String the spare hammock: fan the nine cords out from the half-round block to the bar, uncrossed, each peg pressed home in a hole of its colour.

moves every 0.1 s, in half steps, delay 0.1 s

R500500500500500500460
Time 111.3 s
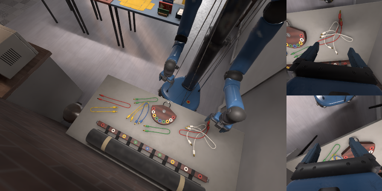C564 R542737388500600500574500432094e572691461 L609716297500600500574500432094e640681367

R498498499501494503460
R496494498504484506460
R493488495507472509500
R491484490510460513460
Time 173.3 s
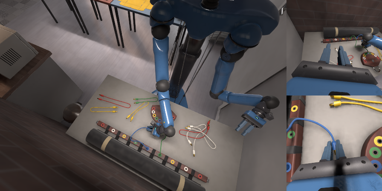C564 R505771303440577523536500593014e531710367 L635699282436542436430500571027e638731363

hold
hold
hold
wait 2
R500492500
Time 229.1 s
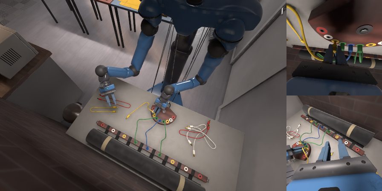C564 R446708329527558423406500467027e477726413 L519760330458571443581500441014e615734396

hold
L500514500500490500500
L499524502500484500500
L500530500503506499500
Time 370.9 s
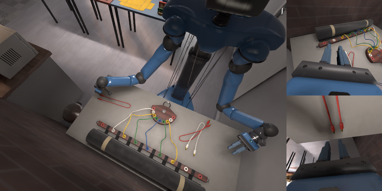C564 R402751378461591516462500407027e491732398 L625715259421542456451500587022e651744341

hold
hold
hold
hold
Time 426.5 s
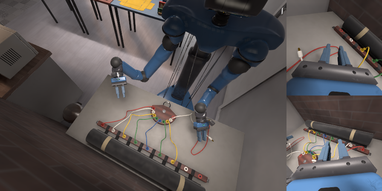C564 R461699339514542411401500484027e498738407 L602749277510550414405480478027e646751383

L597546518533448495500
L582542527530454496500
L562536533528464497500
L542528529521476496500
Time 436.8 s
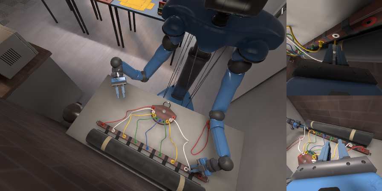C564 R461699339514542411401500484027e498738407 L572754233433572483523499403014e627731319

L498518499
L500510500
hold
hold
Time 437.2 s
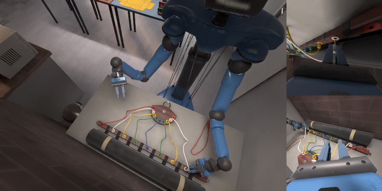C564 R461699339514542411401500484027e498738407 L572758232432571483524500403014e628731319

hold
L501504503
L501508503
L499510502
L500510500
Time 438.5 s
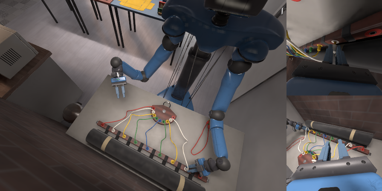C564 R461699339514542411401500484027e498738407 L571761232431571483524500403014e628732319

L501522503501486498500
L501530503501506498500
L502530501502526496500
L501532503502506494500
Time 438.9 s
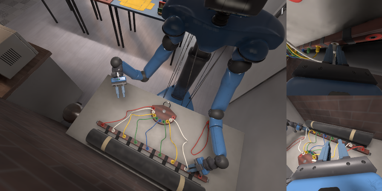C564 R461699339514542410401500484027e498738407 L572763232431570481527499404014e628733321

L501532503503478493500
L501526503505492493500
L503522503504516495500
L503512503503512497500
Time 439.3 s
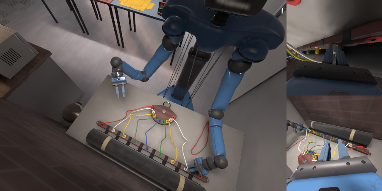C564 R461699339514542410401500484027e498738407 L571764232432571480527499404014e628733321

L501504503503498499500
L501502503
hold
hold
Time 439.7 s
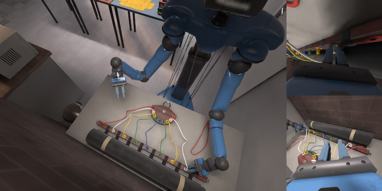C564 R461699339514542411401500484027e498738407 L571764232431571483524500403014e628732320

hold
L501498503
L501494503
hold
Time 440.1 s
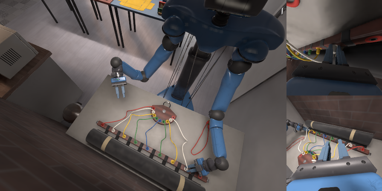C564 R461699339514542411401500484027e497738407 L571764232432571483524500403014e628732320

R501498503
hold
hold
hold
L501494503500500500513
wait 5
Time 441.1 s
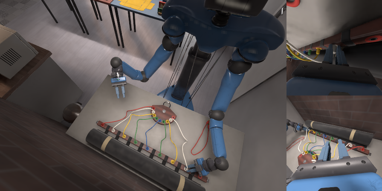C564 R461699339514542411401500484027e497738407 L571764232432571483524500403014e628732320

hold
hold
L510490502
L527476507
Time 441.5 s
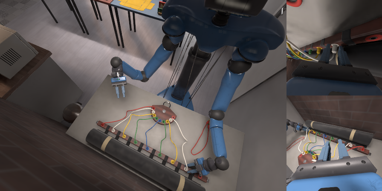C564 R461699339514542411401500484027e498738407 L572763233432571483524500403027e628732320

L547458512
L565440515
L563442521488504497500
L539460526467512490500
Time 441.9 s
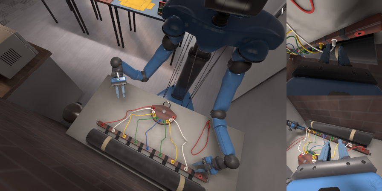C564 R461699339514542411401500484027e497738407 L583753235432571482524498403027e632734321

L508476536454520485500
L483486554451528483500
L473492569451532481500
L471492577452532479500
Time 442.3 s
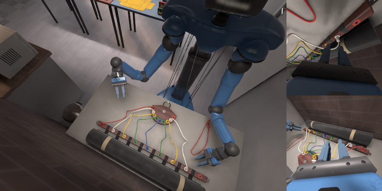C564 R461699339514542411401500484027e497738407 L584748245436570469505464407027e633741332

L475488572459530480500
L483488560466524483500
L491494542476516490500
L497498518
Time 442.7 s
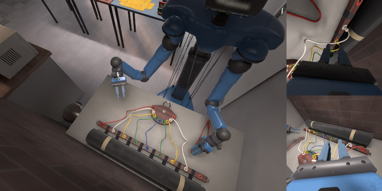C564 R461699339514542411401500484027e497738407 L579746260439568461481439423027e632747348

hold
hold
hold
hold
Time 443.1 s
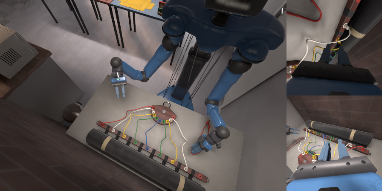C564 R461699339514542411401500484027e497738407 L579746261438568460480437425027e633748350

hold
R500494500 L500494500
R500484500e500486500 L500484500e500484500
R500474500e504472502 L500474500e500470500
R502464501e504464502 L500466500e499462502
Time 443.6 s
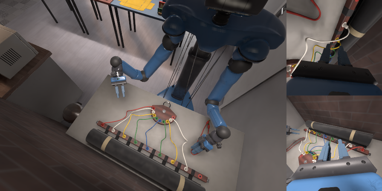C564 R461696339514542411401500484027e497737407 L579743261438568460480438425027e633747350

R501456503e498460499 L501458503e499460497
R500448500e493454497 L499448502e499458493
R500450500e494456498 L500448500e499458493
R500456500e498458499 L500456500e499458497
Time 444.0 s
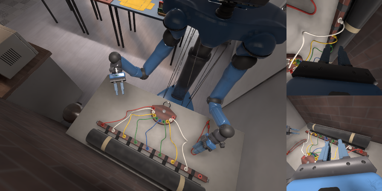C564 R461686339514542410401500484027e496728406 L579733261438568460480438425027e633738349

R500460500e502460501 L500460500e500460500
R500460500e502460501 L500460500e500460500
R502462501e502462501 L502462501e500460500
R500460500e500462500 L502460501e500460500
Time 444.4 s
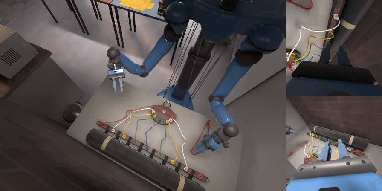C564 R461677339514542411401500484027e496719406 L579724261438568460480438425027e632729349

R500460500e502462501 L500462500e500460500
R500460500e502460501 L500460500e500460500
R500462500e502462501 L500462500e500460500
R499460502e502462501 L500460500e500460500
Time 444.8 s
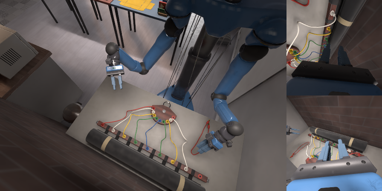C564 R461668339514542411401500484027e496710406 L579715261438568460480438425027e632720349

R502460501e502460501 L500460500e500460500
R502460501e502460501 L500460500e500460500
R500458500e500460500 L500460500e500460500
R500458500e500460500 L500458500e500460500
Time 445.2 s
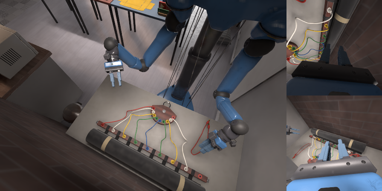C564 R461660339514542411401500484027e496701406 L579706261438568460480438425027e632711349

R500462500e502460501 L499460502e500460500
R500462500e502462501 L501460503e500460500
R500460500e502462501 L502462501e500460500
R500466500e506464502 L500468500e501460503
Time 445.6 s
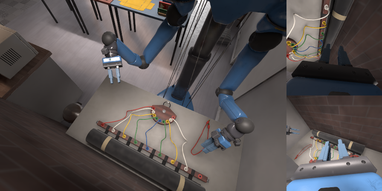C564 R461651339514542411401500484027e496692406 L579697261438568460480438425027e632702349

R500476500e509470504 L500476500e502466505
R502488501e506484502 L500488500e501482503
hold
R500498500 L500498500
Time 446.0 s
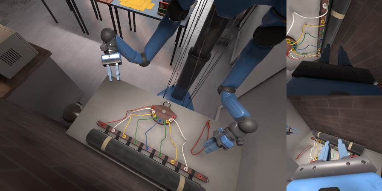C564 R461647339514542411401500484027e498686407 L579694261438568460480438425027e633695350

hold
hold
hold
B500503500
B500513500
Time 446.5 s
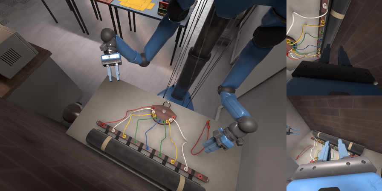C564 R461647339514542411401500484027e498686407 L579693261438568460480438425027e633695350

B500526500
B501538500
B501547500
B501552500
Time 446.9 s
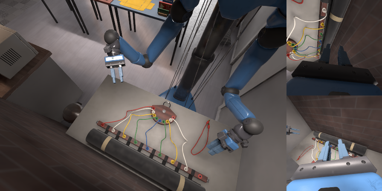C564 R468647335515542410401501484027e506686402 L586693257439568460479437425027e642695346

B501553500
B501549500
B501541500
B500531500
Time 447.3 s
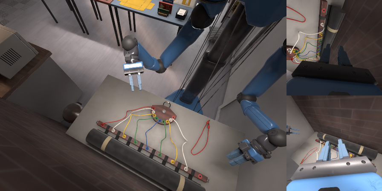C564 R492646323514543411401500484027e527686392 L610694245438568460480438424027e662695335

B500519500
hold
hold
hold
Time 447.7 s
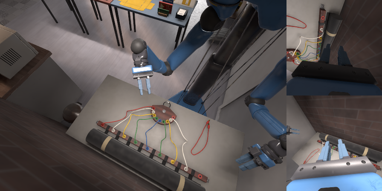C564 R500646319514543411401500484027e536686387 L618694241438568460480438424027e671695331

hold
hold
hold
hold
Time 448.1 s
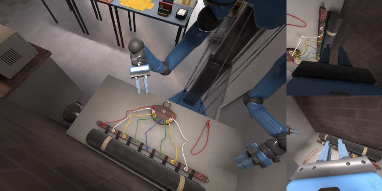C564 R497647320514542410401500484027e535686388 L616693242439568460479438425027e670695331

hold
hold
hold
L499510513501510494500
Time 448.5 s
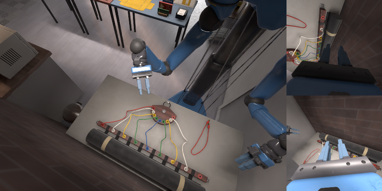C564 R499646319514542411401500484027e535686388 L617693242438568460480438425027e671695331

L502524525503522488500
L506542542504534485500
L508558558505544478500
L510574574507550475500
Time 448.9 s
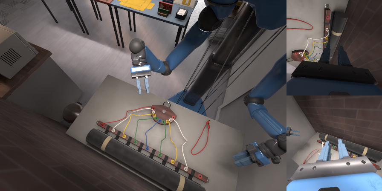C564 R498647320514542411401500484027e535686388 L617699247439573471464441428027e671695331

L509584585506554472500
L510592594506556472500
L513596597507554473500
L515598596507554473500
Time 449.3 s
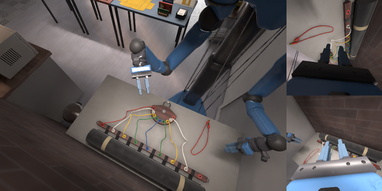C564 R499647320514542411401500484027e535686388 L619717265449586497427455448027e671697337

L517596592506554472500
L518594590506554472500
L518594589506556470500
L516592583506556470500
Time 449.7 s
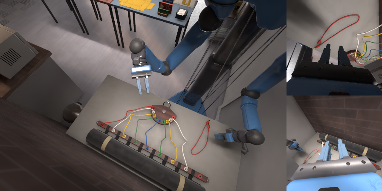C564 R499646320514542411401500484027e535686388 L623739286472594519405475482027e673699346

L516586574507554473500
L513570556505544478500
L511552535503534482500
L507536520503522488500
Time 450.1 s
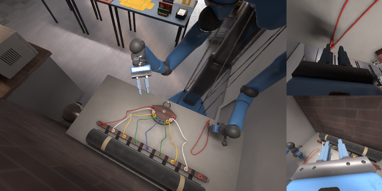C564 R498647320514542411401500484027e535686388 L626758302501596529402495521027e673699350

L502524510502510496500
L501514503
L502506501500500500500
hold
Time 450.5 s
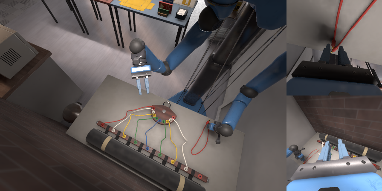C564 R499647320514542411401500484027e535686388 L627764305510595530405500531027e672699349

hold
hold
L500500500
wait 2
L506510502500498500500
L509518504500494500500
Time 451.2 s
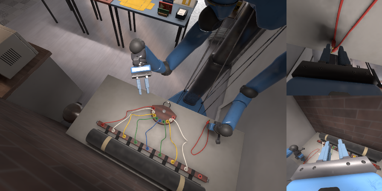C564 R499647320514542411401500484027e535686388 L627764305510595530405500531027e672699349

L507522503500494500500
L506522502500496500500
L502524501
L502526501
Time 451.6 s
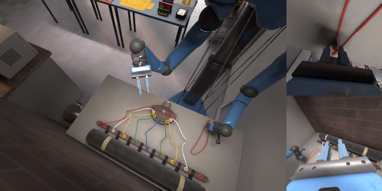C564 R499646320514542411401500484027e535686388 L629769306509595530404500527027e672699350

L500518500
L500510500
hold
L500502500
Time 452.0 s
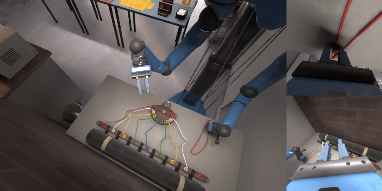C564 R498647320514542411401500484027e535686388 L629773306509595530404500527027e672699349

L500500500
hold
L500500500500500500473
hold
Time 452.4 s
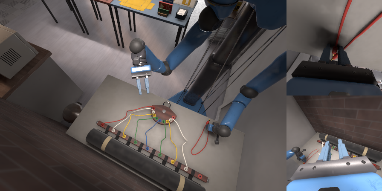C564 R499647320514542411401500484027e535686388 L629773306509595530404500527027e672699349

hold
hold
hold
hold
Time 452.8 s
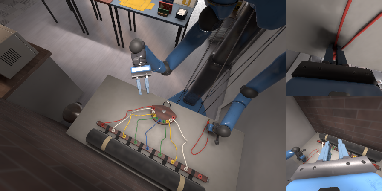C564 R499647320514542411401500484027e535686388 L629773306509595530404500527014e672699349

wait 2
L502478501498496499500
L501456503498488499500
L499452502496472498500
L497458501495456496500
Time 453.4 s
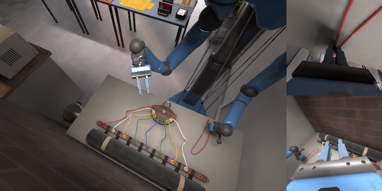C564 R498647320514542411401500484027e535686388 L629767306507595529402501520014e673699351

L496458498497446497500
L495458496497440497500
L494460493497438497500
L495462491499438497500
